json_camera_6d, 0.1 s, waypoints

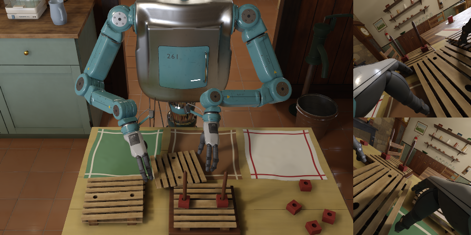R -100 177 1271, 27 83 48, 13 47 -87, 94, tips 15 -8 124, 22 101 126, 4 102 125. L 100 151 1302, -20 89 41, -25 -45 86, 94, tips 15 8 124, 21 -101 125, 4 -101 125. Base. Camera 1779, 0 -78 -62
{"right": {"position": [-0.100, 0.177, 1.271], "rotation": [0.952, -0.304, -0.017, 0.133, 0.466, -0.875], "gripper": 0.094, "thumb": [0.015, -0.008, 0.124], "index": [0.022, 0.101, 0.126], "middle": [0.004, 0.102, 0.125]}, "left": {"position": [0.100, 0.151, 1.302], "rotation": [-0.948, -0.065, -0.311, -0.251, -0.449, 0.858], "gripper": 0.094, "thumb": [0.015, 0.008, 0.124], "index": [0.021, -0.101, 0.125], "middle": [0.004, -0.101, 0.125]}, "base": [0.000, 0.000, 0.000]}

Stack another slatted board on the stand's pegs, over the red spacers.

{"right": {"position": [-0.099, 0.186, 1.276], "rotation": [0.953, -0.302, -0.016, 0.134, 0.468, -0.874], "gripper": 0.093, "thumb": [0.016, -0.007, 0.125], "index": [0.022, 0.100, 0.126], "middle": [0.004, 0.102, 0.125]}, "left": {"position": [0.096, 0.161, 1.306], "rotation": [-0.948, -0.073, -0.309, -0.244, -0.457, 0.855], "gripper": 0.095, "thumb": [0.015, 0.009, 0.124], "index": [0.021, -0.101, 0.125], "middle": [0.004, -0.101, 0.125]}, "base": [0.000, 0.000, 0.000]}
